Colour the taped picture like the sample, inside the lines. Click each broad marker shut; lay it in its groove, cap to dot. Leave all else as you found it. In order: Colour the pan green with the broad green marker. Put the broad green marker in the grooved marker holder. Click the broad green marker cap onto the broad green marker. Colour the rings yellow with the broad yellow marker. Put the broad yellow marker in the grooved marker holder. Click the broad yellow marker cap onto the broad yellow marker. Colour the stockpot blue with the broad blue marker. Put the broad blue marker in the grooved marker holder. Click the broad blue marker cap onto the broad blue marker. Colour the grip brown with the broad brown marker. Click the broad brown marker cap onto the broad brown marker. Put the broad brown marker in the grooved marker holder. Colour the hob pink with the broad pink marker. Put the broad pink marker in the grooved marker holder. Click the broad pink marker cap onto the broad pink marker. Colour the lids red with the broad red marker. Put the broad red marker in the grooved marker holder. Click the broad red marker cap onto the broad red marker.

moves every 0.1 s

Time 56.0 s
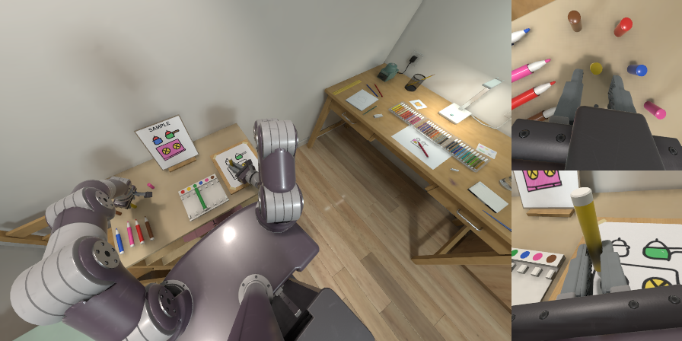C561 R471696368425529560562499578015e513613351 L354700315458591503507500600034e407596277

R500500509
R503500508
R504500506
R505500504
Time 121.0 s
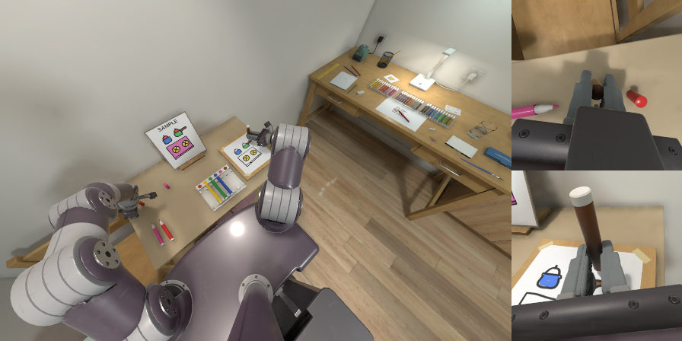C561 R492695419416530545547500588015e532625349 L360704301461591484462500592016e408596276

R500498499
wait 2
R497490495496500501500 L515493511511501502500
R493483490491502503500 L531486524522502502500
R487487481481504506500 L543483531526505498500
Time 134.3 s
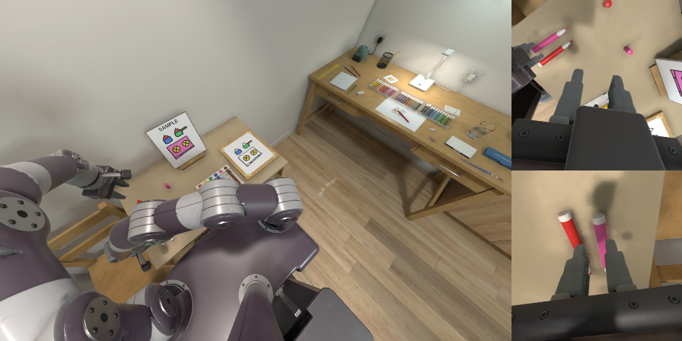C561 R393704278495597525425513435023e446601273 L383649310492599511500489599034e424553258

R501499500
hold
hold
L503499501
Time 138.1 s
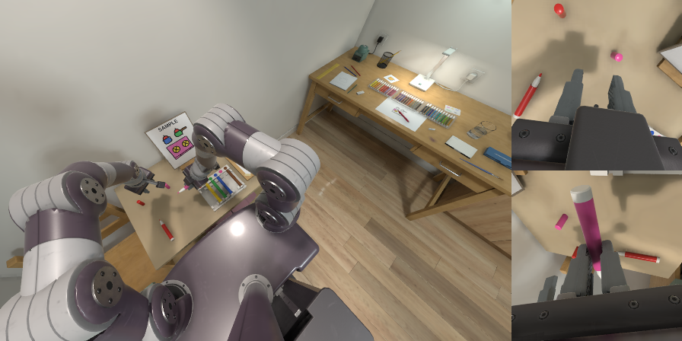C561 R428679333443582498566543439015e485570313 L386680328476595519540492591034e422572274

R534492538519473510500 L505543526501515510500
R534493538521474511500 L505541525501515510500
R535494538524476512500e528508521 L505537522501513509500e504526506
R535496539526478512500 L504530518501511507500
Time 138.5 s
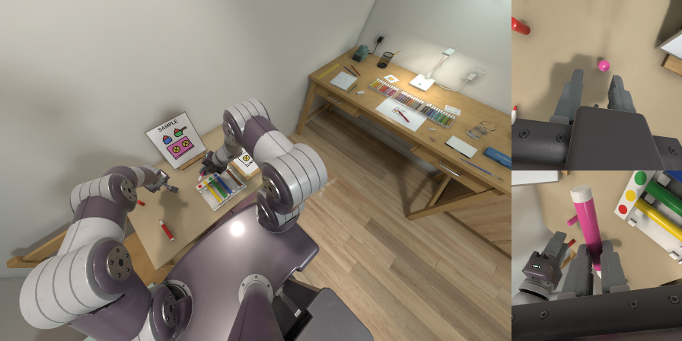C561 R443677349431572499572568484015e498573321 L388698338468592525558498581034e423589282

R535499540528480512500e526515525 L503518512500507505500
R535501539529482513500e526518527
R535503538531484512500
R536504538533485511500
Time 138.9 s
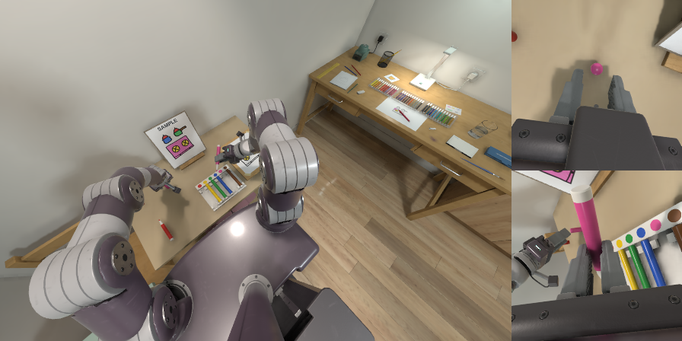C561 R459676366419558507556575534015e510580331 L388700340466591526561500579034e424594283

R536508538535487509500
R535512537536490508500
R535515536536492507500
R535517536536493506500
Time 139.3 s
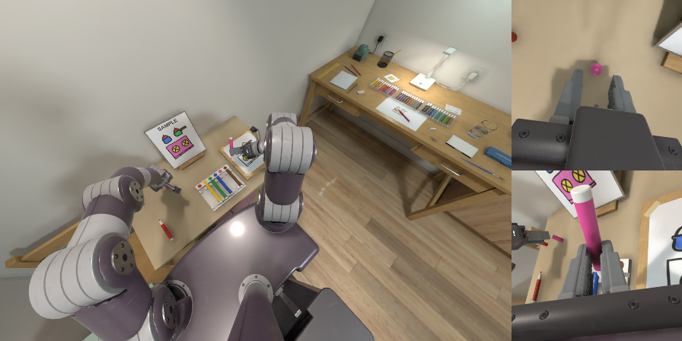C561 R472681379411543517541556572015e522595337 L388700340466591526561500579034e424594283

R535520535536494504500
R535521534536495503500
R532520531534497502500
R526517525528499501500
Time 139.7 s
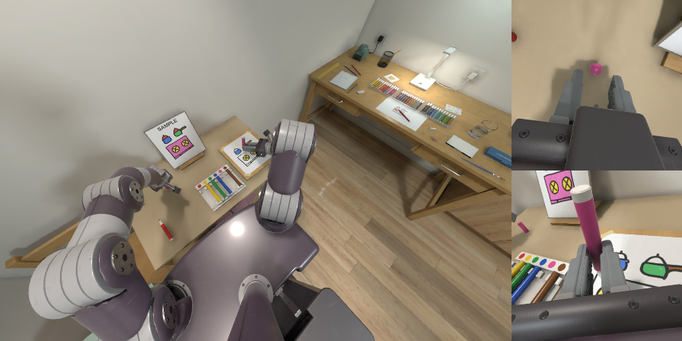C561 R488691394407525527530509595015e532616341 L388700340466591526561500579034e424594283

R515510514517500500500
hold
hold
hold
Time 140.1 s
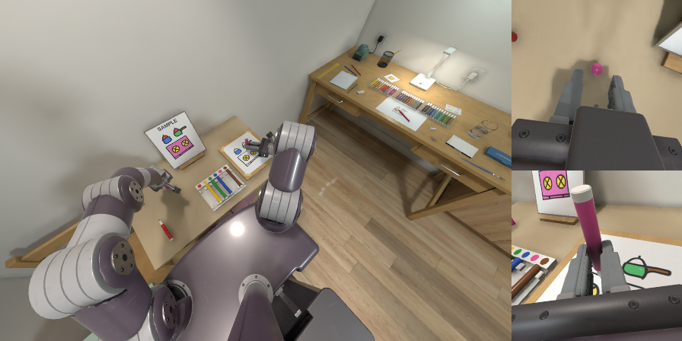C561 R491692397407522530530500595015e534623342 L388700340466591526561500579034e424594283

hold
hold
R500500500 L499499499
hold
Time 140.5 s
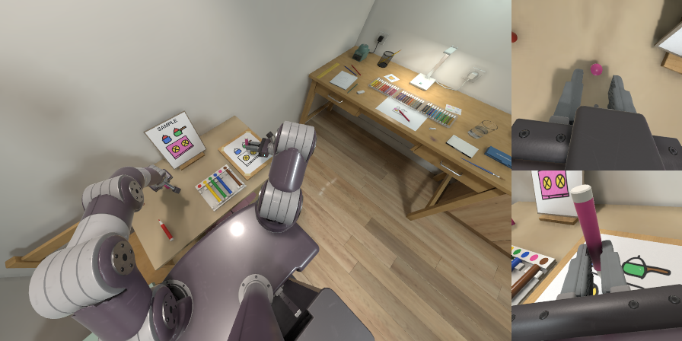C561 R490693397407522530530500595015e534623342 L387700340466591526561500579034e424594283

L499500498
hold
hold
hold
R502504500
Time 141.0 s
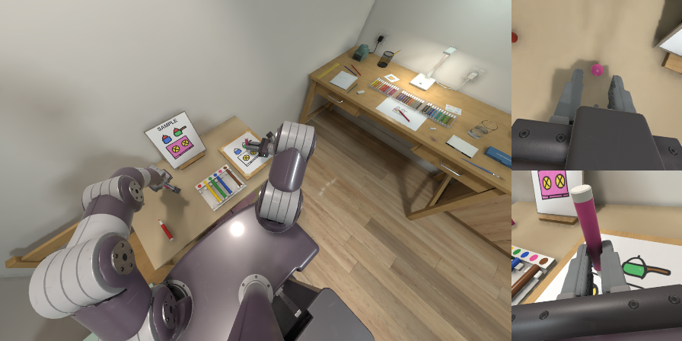C561 R490693397407522530530500595015e534623342 L387700340466591526561500579034e424594283

R503510501
R503510500 L500499499
R501506499
R498502498
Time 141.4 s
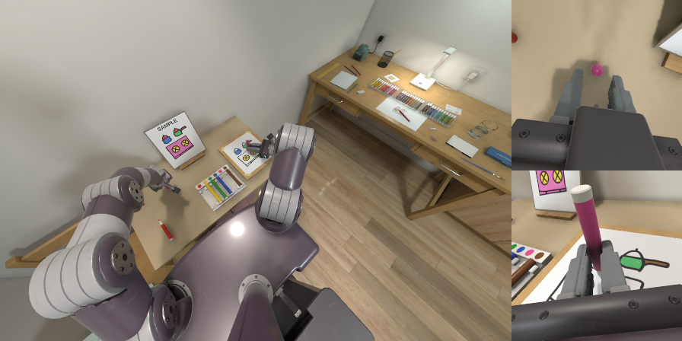C561 R492696398407522529530500595015e535627343 L387700340466591526561500579034e424594283

R496501497
R495501498
hold
R500501500
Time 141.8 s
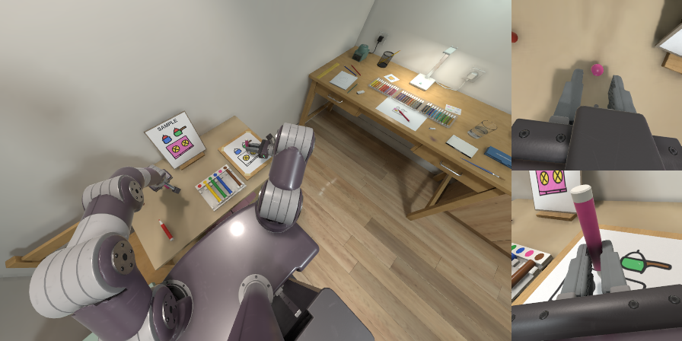C561 R490696398407522530530500595015e534627343 L387700340466591526561500579034e424594284

R502501501
hold
hold
hold
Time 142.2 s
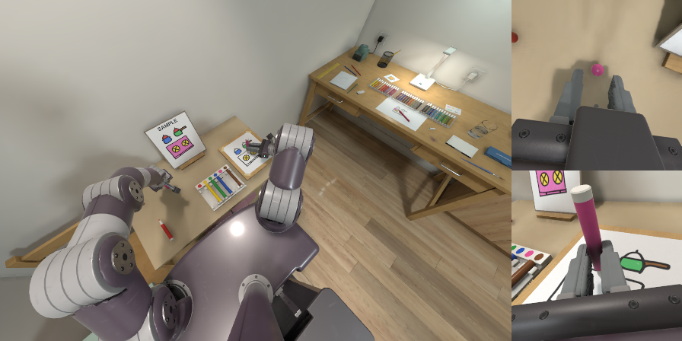C561 R491696398407521529530500595015e535628344 L387700340466591526561500579034e424594284

R502501502
R504501505
R503501504
R499501501
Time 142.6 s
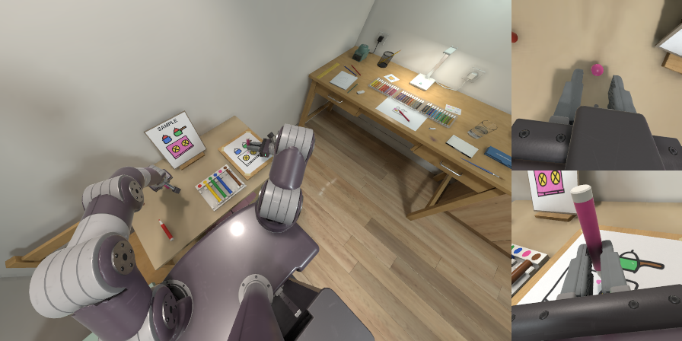C561 R492696400407521529530500595015e535629344 L387700340466591526561500579034e424594284

R494501495
R491501491
R491501490
R493501492
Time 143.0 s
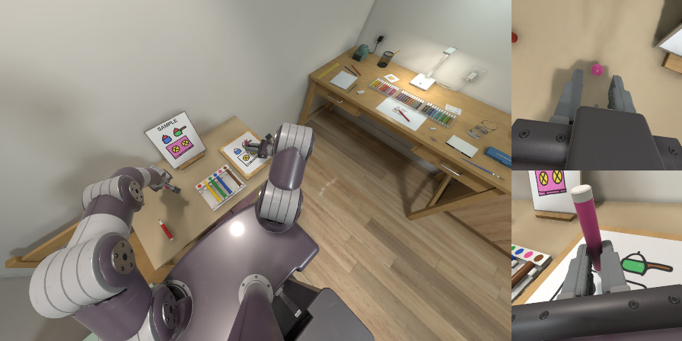C561 R489696398407522530531499595015e533627343 L387700340466591526561500579034e424594284

R500501496
R507501498
R511501497
R510500496
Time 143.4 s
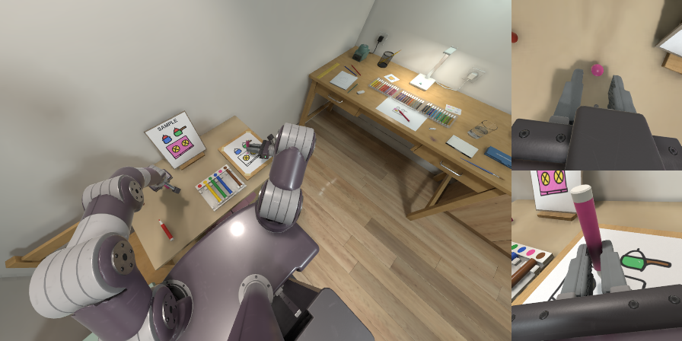C561 R492696397407521530530500595015e535627343 L387700340466591526561500579034e424594284

R504500498
R499500502
R497500507
R498500511
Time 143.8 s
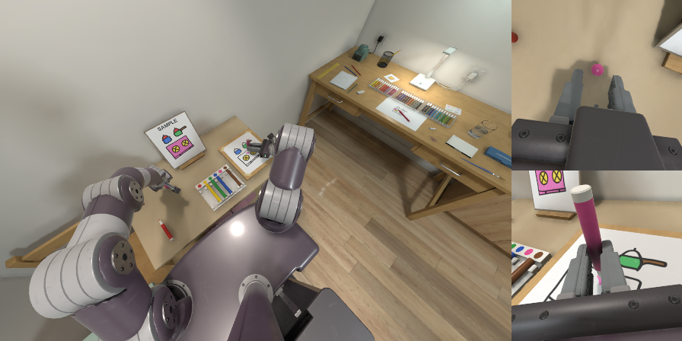C561 R492696398407522529530500595015e535627344 L387700340466591526561500579034e424594284

R501500512
R505501510
R507501507
R506501503
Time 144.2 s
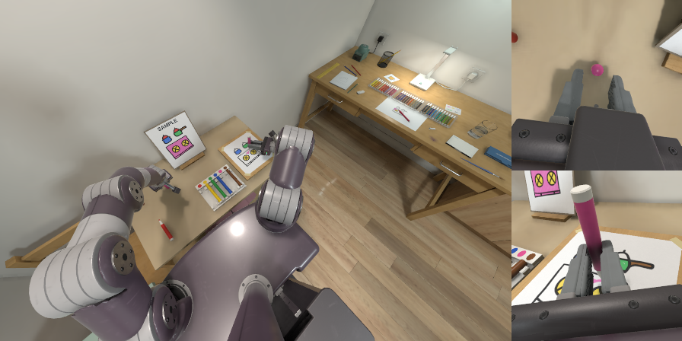C561 R494696403407521529530500595015e536630345 L387700340466591526561500579034e424594284

R500501497
R496501490
R494500485
R496500484
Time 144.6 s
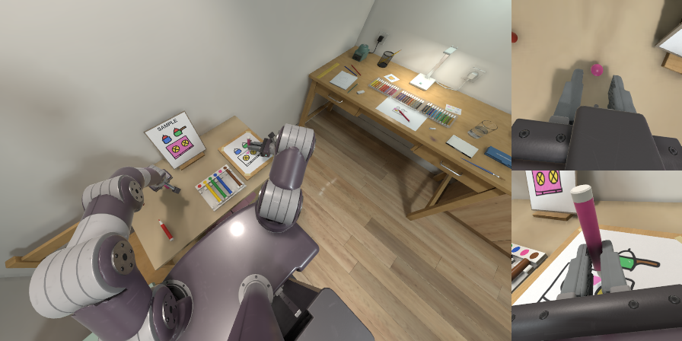C561 R493696399407522530531499595015e535628344 L387700340466591526561500579034e424594283

R499500485
R503500486
R507500487
R509500489
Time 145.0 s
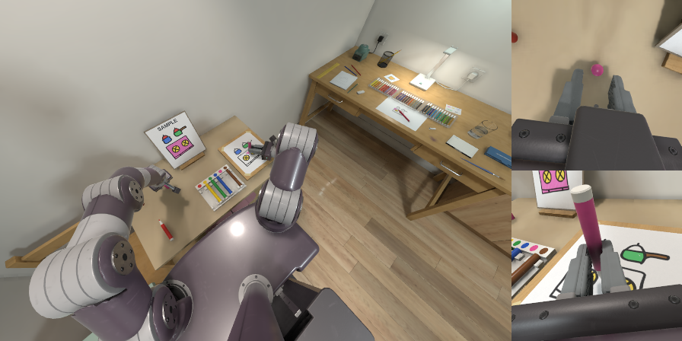C561 R495696394407522530531500595015e537626342 L387700340466591526561500579034e424594283

R510500492
R512500494
R513500496
R512500499
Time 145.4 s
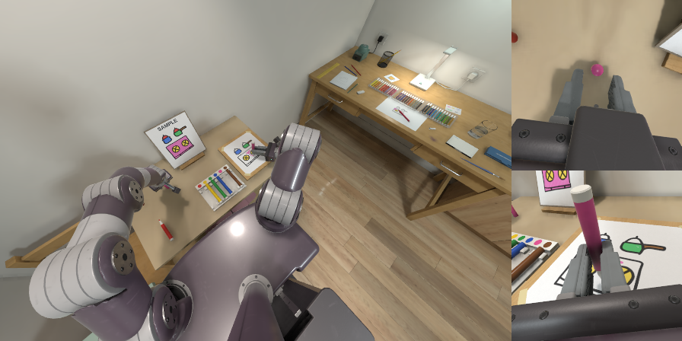C561 R500697393407521530530500595015e540626341 L387700340466591526561500579034e424594284

R510500501
R508500502
hold
hold
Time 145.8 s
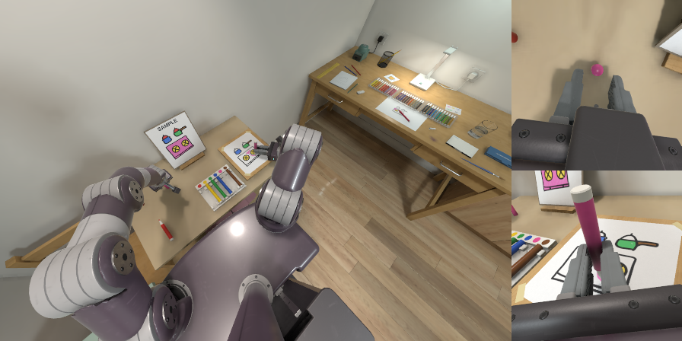C561 R503697394407522529530500595015e542627341 L387700340466591526561500579034e424594284

R500500499
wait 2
R503500501
R505501503
R507501505
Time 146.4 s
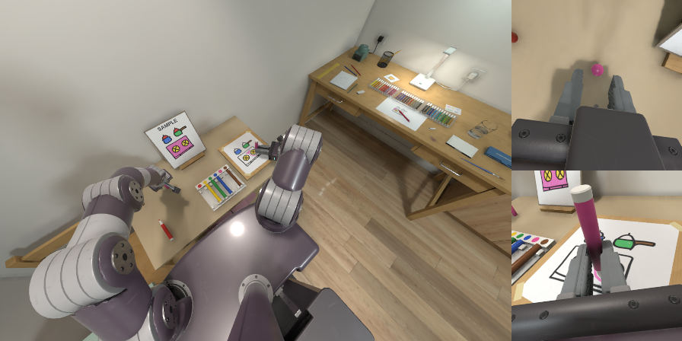C561 R504697395407521529530500595015e542628341 L387700340466591526561500579034e424594284

R508501508
R506501509
R503501508
R503501503
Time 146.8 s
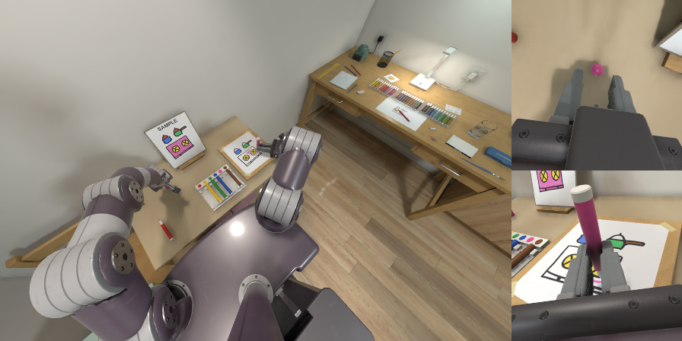C561 R506697399407521529530500595015e543630343 L387700340466591526561500579034e424594284

R505501497
R506501493
R505501493
R500501493
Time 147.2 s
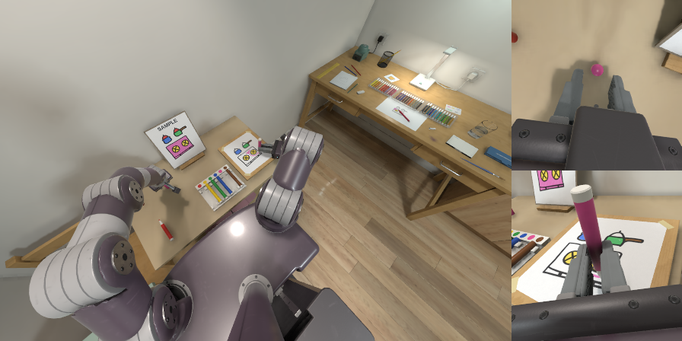C561 R508697397407521530530499595015e544630342 L387700340466591526561500579034e424594284

R494501492
R490501490
R489501490
R490501489
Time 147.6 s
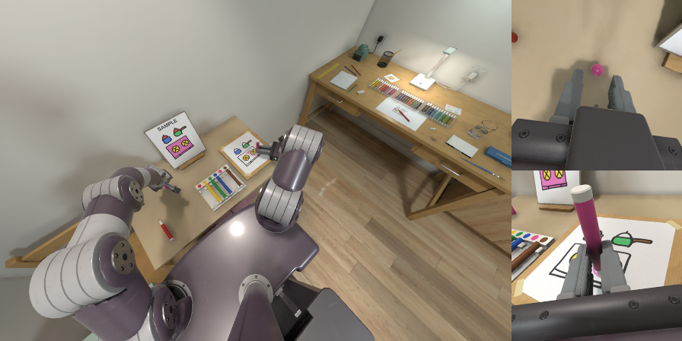C561 R505697394407522530531499595015e543628341 L387700340466591526561500579034e424594284

R490501488
R490501488
R491501488
R491501489
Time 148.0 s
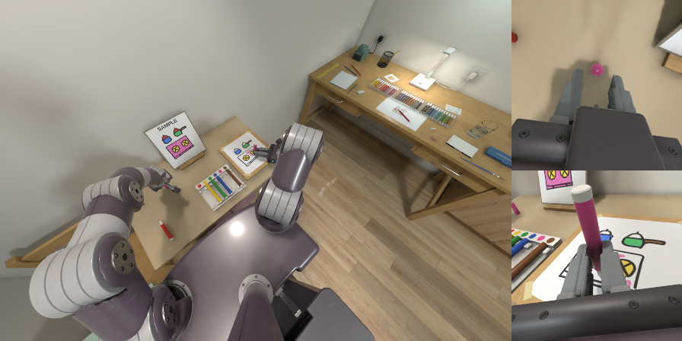C561 R502697390407522530531499595015e541626339 L387700340466591526561500579034e424594284

R490501489
R490501488
R490501488
R490501488
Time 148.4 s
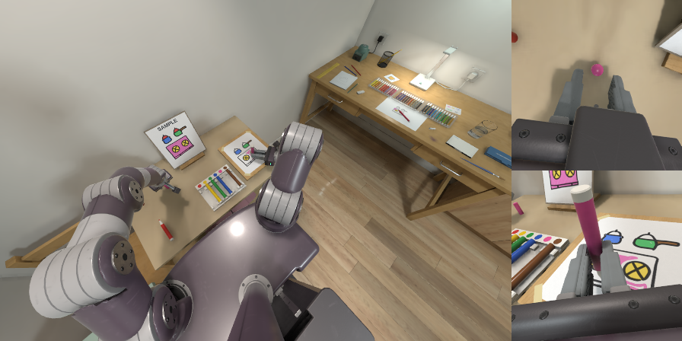C561 R498697386407522530531499595015e540624338 L387700340466591526561500579034e424594284

R491501489
R492500490
R493500493
R495500495
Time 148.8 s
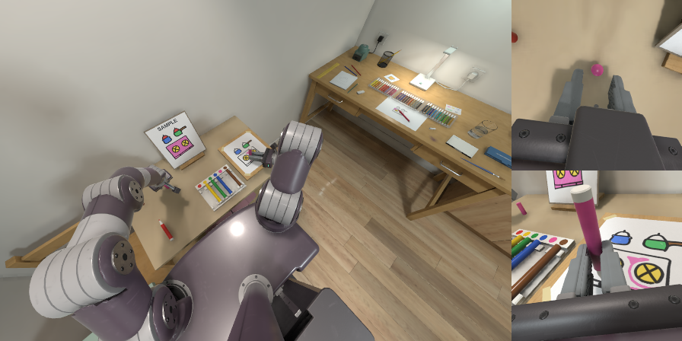C561 R495697383407522530530500595015e538622337 L387700340466591526561500579034e424594284

R497500497500500500500
hold
hold
R497501495
R495501492
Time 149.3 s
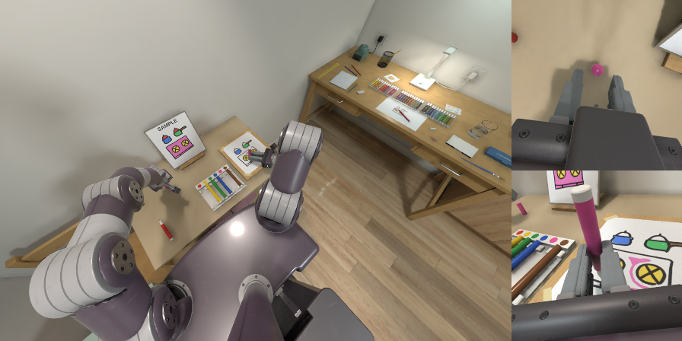C561 R495697383407521530531499595015e538622337 L387700340466591526561500579034e424594284

R492501489
R490501488
R491501489
R493501492
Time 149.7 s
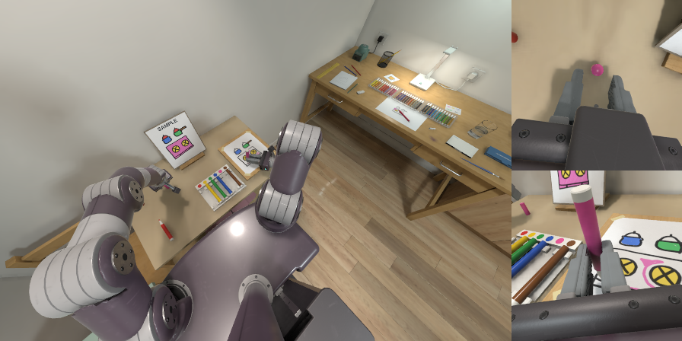C561 R492697379407521530531499595015e536621336 L387700340466591526561500579034e424594284

R493501499
R491501506
R490501510
R489501510
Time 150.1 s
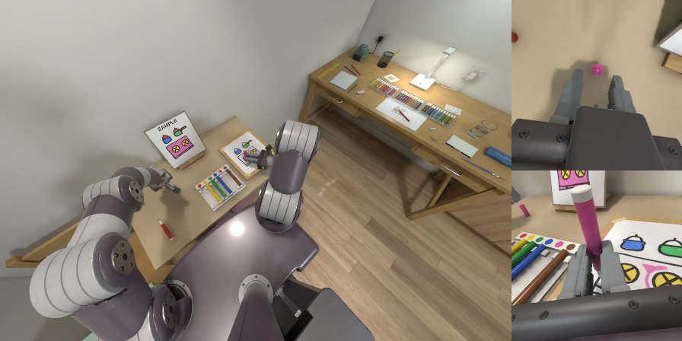C561 R488697381407521530530500595015e534622337 L387700340466591526561500579034e424594284

R492501506
R497501502
R505501498
R511501497
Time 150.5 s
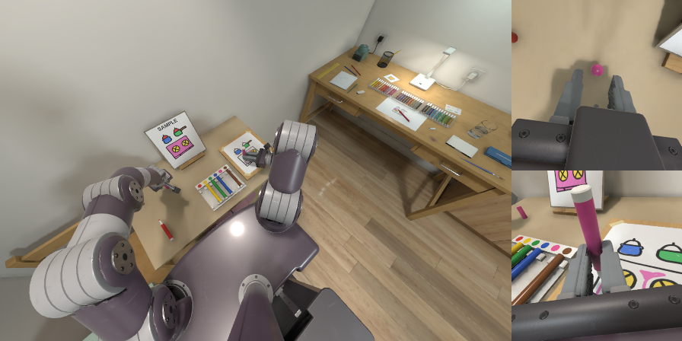C561 R488697383407521530530500595015e534622338 L387700340466591526561500579034e424594284

R514501498
R514501502
R512501506
R510501508
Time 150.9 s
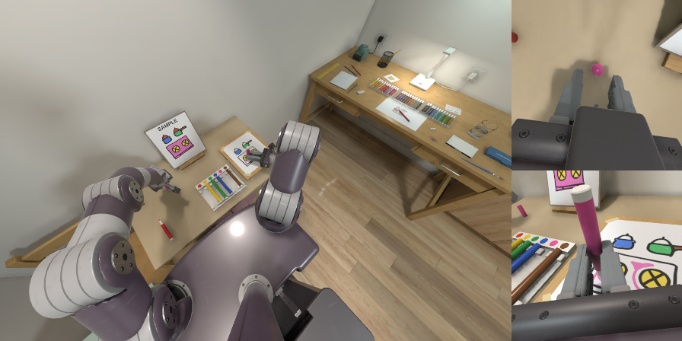C561 R493697384407521530530500595015e537623338 L387700340466591526561500579034e424594284

R508501510
R507501511
R504501511
R501501512
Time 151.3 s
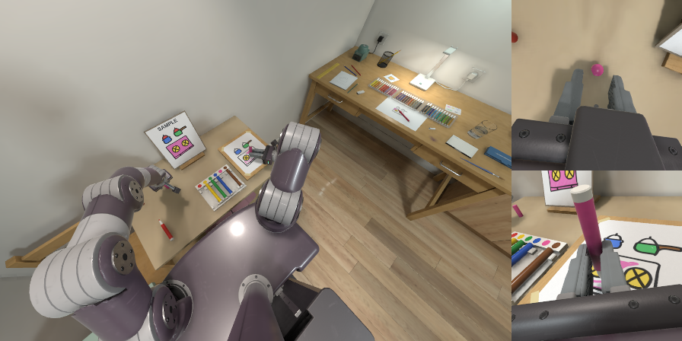C561 R496697388407521529530500595015e538625340 L387700340466591526561500579034e424594284

R498501512
R495501512
R493500511
R491500509
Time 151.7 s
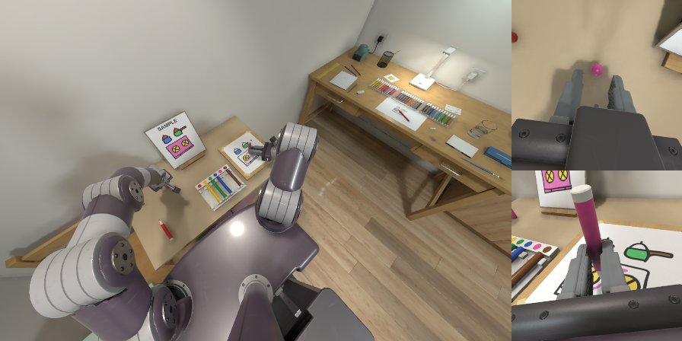C561 R494696394407521530530500595015e537626342 L387700340466591526561500579034e424594284

R489500507
R488501505
R487501501
R486501497
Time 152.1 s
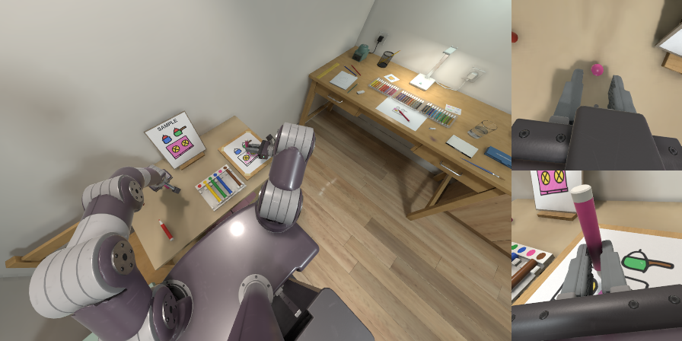C561 R490696397407521530530499595015e534626343 L387700340466591526561500579034e424594284

R486501495
R486501492
R488501490
R489501488
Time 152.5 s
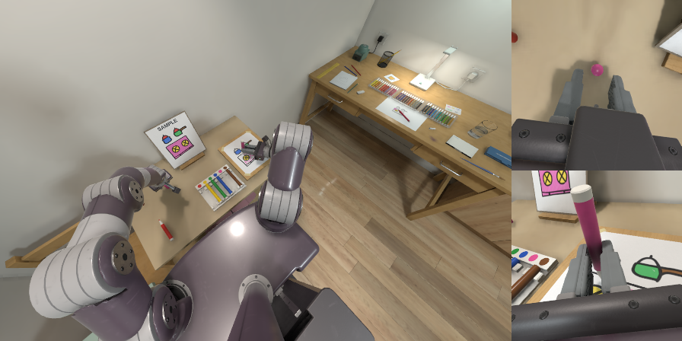C561 R485696395407521530531499595015e531625342 L387700340466591526561500579034e424594284

R491501487
R493501485
R497501483
R500501483
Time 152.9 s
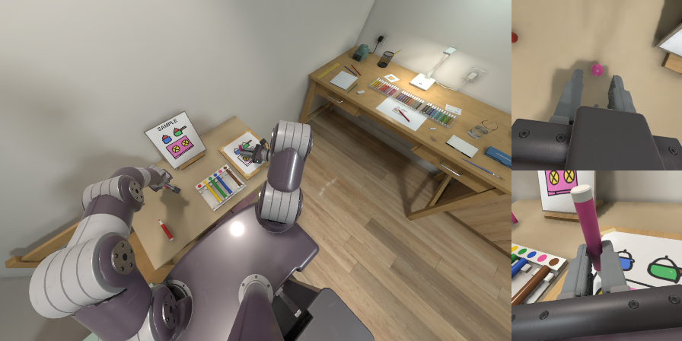C561 R482696390407521530531499595015e530623340 L387700340466591526561500579034e424594284

R502501488
R501501494
R495501501
R490501506499500499500
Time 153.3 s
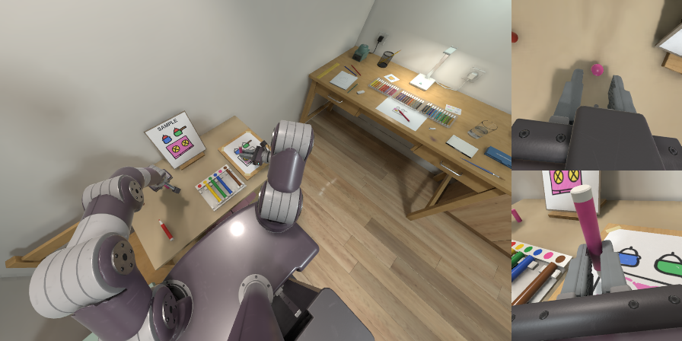C561 R482696387407521530531499595015e530623340 L387700340466591526561500579034e424594284

R490501508
R493501507
R500501506
R507501507
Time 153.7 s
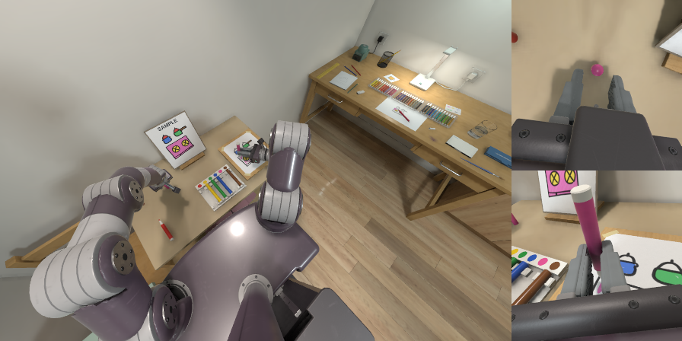C561 R479696391407521530530500595015e528624342 L387700340466591526561500579034e424594284

R511501507
R512501508
R511501507
R511501507
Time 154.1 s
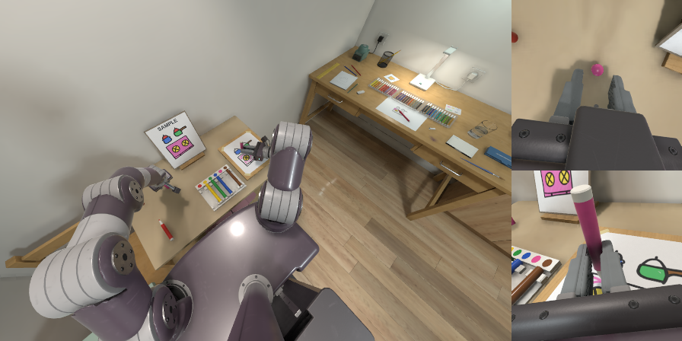C561 R484696394407521530530500595015e531625343 L387700340466591526561500579034e424594284

R510501507
R510501508
R510501508
R510501508
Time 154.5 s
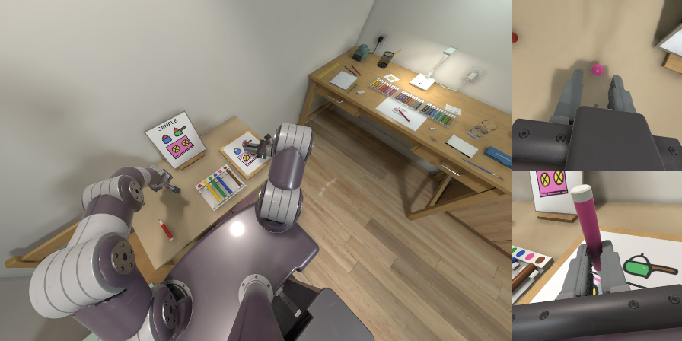C561 R489696398407521530530500595015e533627344 L387700340466591526561500579034e424594284

R509501508
R509501508
R508501507
R506500506
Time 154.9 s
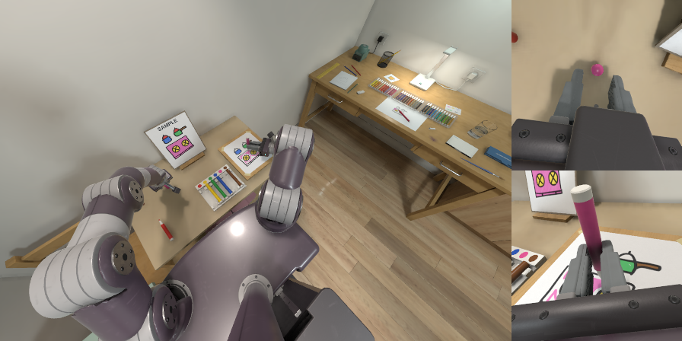C561 R492696402407521530530500595015e535629345 L387700340466591526561500579034e424594284

Re502499505
R501500500
hold
hold
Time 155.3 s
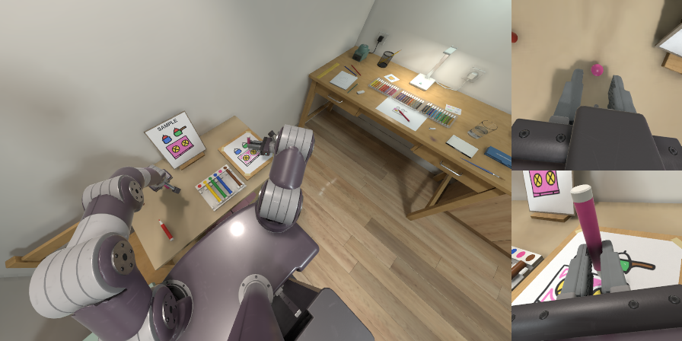C561 R493696403407521530531500595015e536628346 L387700340466591526561500579034e424594284

R503500501
R506500503
R508500506
R509500508
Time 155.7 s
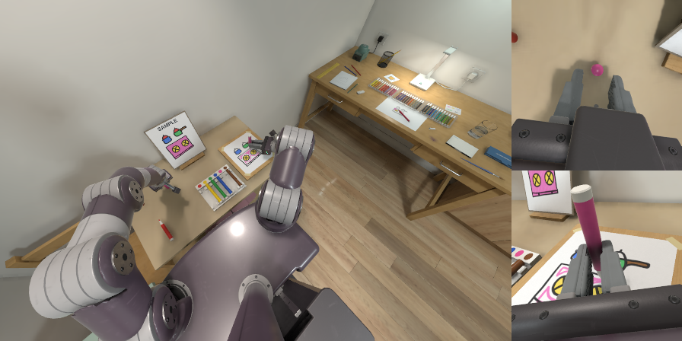C561 R495696404407521530530500595015e537629347 L387700340466591526561500579034e424594284

R509500507
R508500505
R506500500
R503500496
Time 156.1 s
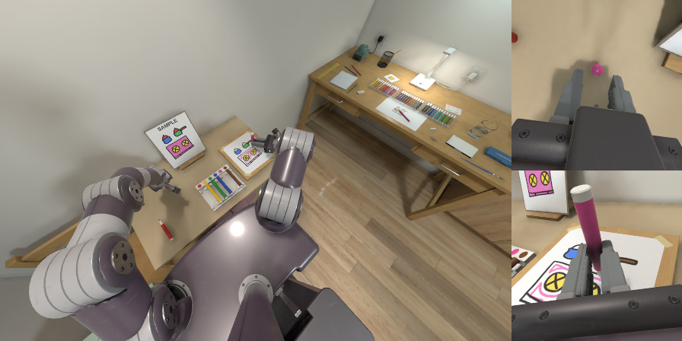C561 R498696407407522530531500595015e539631347 L387700340466591526561500579034e424594283

R497500494
R492500495
R494500498
R499500502
